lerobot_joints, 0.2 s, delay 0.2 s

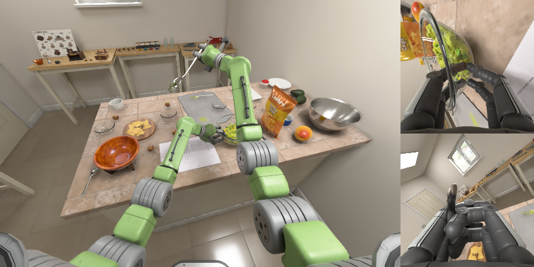R joints -6 50 31 46 60 -55 112, 848 18 433, 79 61 0, 45 -59 -67, 0, tips 21 26 116, 18 -12 78, -18 -15 81, -18 19 115. L joints -15 20 49 32 62 -78 -32, 689 -112 54, 35 -69 -63, -28 56 -78, 0, tips 19 4 145, 18 -10 147, -18 -11 146, -18 7 146. Torso joints 707. Base. Head 0 45. Camera 119 -1 647, 71 0 -71, 0 -100 0
{"right_j1.pos": -6.4, "right_j2.pos": 50.1, "right_j3.pos": 30.7, "right_j4.pos": 46.0, "right_j5.pos": 59.9, "right_j6.pos": -54.6, "right_j7.pos": 111.9, "right_grip.pos": 0, "right_thumb_x.pos": 20.5, "right_thumb_y.pos": 26.1, "right_thumb_z.pos": 116.0, "right_index_x.pos": 18.4, "right_index_y.pos": -11.9, "right_index_z.pos": 77.7, "right_middle_x.pos": -18.4, "right_middle_y.pos": -14.9, "right_middle_z.pos": 80.7, "right_ring_x.pos": -18.4, "right_ring_y.pos": 18.6, "right_ring_z.pos": 114.8, "left_j1.pos": -14.7, "left_j2.pos": 19.6, "left_j3.pos": 48.7, "left_j4.pos": 31.9, "left_j5.pos": 61.5, "left_j6.pos": -78.3, "left_j7.pos": -31.6, "left_grip.pos": 0, "left_thumb_x.pos": 18.7, "left_thumb_y.pos": 4.3, "left_thumb_z.pos": 144.9, "left_index_x.pos": 18.4, "left_index_y.pos": -10.4, "left_index_z.pos": 146.8, "left_middle_x.pos": -18.4, "left_middle_y.pos": -11.0, "left_middle_z.pos": 146.3, "left_ring_x.pos": -18.4, "left_ring_y.pos": 7.2, "left_ring_z.pos": 146.4, "t1.pos": 707.3, "forward.pos": 0.0, "left.pos": 0.0, "turn_left.pos": 0.0, "pan.pos": 0.0, "tilt.pos": 44.7}

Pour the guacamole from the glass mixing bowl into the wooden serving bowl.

{"right_j1.pos": -6.4, "right_j2.pos": 49.8, "right_j3.pos": 30.8, "right_j4.pos": 46.2, "right_j5.pos": 59.6, "right_j6.pos": -54.4, "right_j7.pos": 112.0, "right_grip.pos": 0, "right_thumb_x.pos": 19.7, "right_thumb_y.pos": 32.3, "right_thumb_z.pos": 106.2, "right_index_x.pos": 18.4, "right_index_y.pos": -16.7, "right_index_z.pos": 78.9, "right_middle_x.pos": -18.4, "right_middle_y.pos": -17.4, "right_middle_z.pos": 86.1, "right_ring_x.pos": -18.4, "right_ring_y.pos": 25.6, "right_ring_z.pos": 101.9, "left_j1.pos": -14.4, "left_j2.pos": 19.0, "left_j3.pos": 48.9, "left_j4.pos": 32.4, "left_j5.pos": 62.5, "left_j6.pos": -77.9, "left_j7.pos": -32.2, "left_grip.pos": 0, "left_thumb_x.pos": 18.4, "left_thumb_y.pos": -23.8, "left_thumb_z.pos": 125.6, "left_index_x.pos": 18.4, "left_index_y.pos": 33.3, "left_index_z.pos": 114.3, "left_middle_x.pos": -18.4, "left_middle_y.pos": 30.7, "left_middle_z.pos": 115.7, "left_ring_x.pos": -18.4, "left_ring_y.pos": -34.2, "left_ring_z.pos": 114.0, "t1.pos": 707.6, "forward.pos": 0.1, "left.pos": 0.0, "turn_left.pos": 0.0, "pan.pos": 0.0, "tilt.pos": 44.7}
